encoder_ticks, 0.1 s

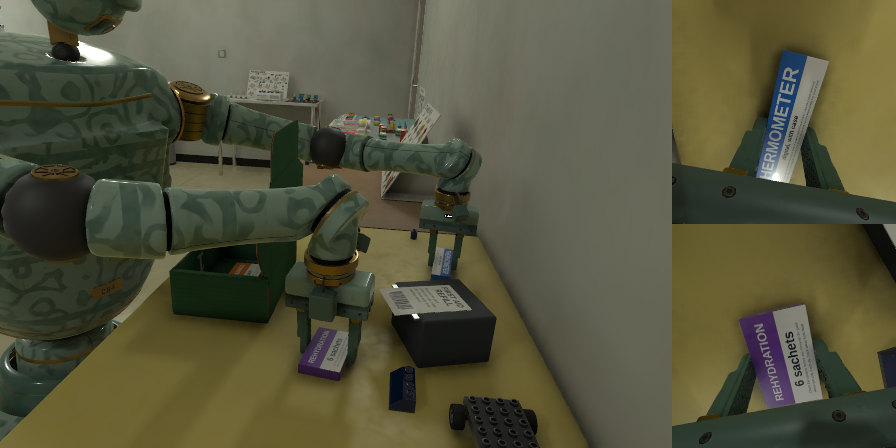R joints 98 -2 -89 56 117 -101 -17, 599 41 794, -3 8 -100, 96 26 0, 57. L joints 85 44 -59 55 107 -116 -31, 639 434 795, 0 0 -100, -97 -25 0, 35. Torso joints 188. Base. Camera 869 -440 1176, -46 82 -33, 86 50 5
3162,2028,1038,2683,3384,900,1859,57,3018,2546,1371,2672,3271,732,1696,35,188,0,0,2048

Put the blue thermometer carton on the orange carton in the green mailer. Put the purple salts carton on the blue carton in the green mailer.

3166,2029,1039,2687,3389,895,1864,55,3022,2549,1371,2676,3276,725,1702,33,188,0,0,2048
